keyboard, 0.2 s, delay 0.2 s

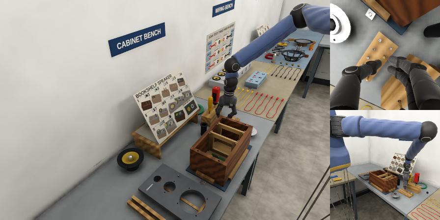R 343 826 1103, -4 100 0, -100 -4 9, 15, tips 0 -20 177, 15 18 178, -15 18 178. Base. Camera 890, -3 56 83, 100 6 0

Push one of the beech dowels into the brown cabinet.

> d1 f13 s2
